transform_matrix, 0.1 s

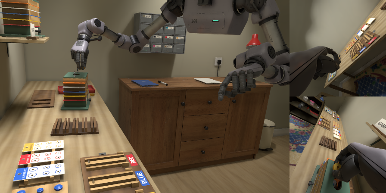R 522 -431 223, 0 0 -100, 75 66 0, 20, tips 15 29 124, 22 62 125, 5 65 125, -12 43 56, -28 40 50. L 472 388 220, 43 30 -85, -90 25 -36, 0, tips 32 -78 94, 26 -110 121, 5 -40 64, -11 -38 59, -27 -36 54. Base. Camera 1123 659 396, -68 -69 -26, -72 69 5
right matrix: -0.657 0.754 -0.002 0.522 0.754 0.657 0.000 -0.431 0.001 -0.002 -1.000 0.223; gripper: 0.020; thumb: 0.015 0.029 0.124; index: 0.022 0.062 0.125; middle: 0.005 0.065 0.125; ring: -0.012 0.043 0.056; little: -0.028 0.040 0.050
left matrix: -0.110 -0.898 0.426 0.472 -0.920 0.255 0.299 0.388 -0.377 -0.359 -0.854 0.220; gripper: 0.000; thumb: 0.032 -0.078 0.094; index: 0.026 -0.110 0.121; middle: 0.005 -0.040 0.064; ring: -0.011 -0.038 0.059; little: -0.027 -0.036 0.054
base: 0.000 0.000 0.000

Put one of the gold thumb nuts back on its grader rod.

right matrix: -0.773 0.635 -0.002 0.541 0.635 0.773 0.000 -0.430 0.001 -0.002 -1.000 0.231; gripper: 0.005; thumb: 0.017 0.047 0.118; index: 0.021 0.053 0.122; middle: 0.005 0.055 0.121; little: -0.027 0.040 0.051
left matrix: -0.111 -0.898 0.426 0.472 -0.920 0.255 0.298 0.388 -0.376 -0.359 -0.854 0.221; index: 0.027 -0.110 0.121; middle: 0.005 -0.040 0.065
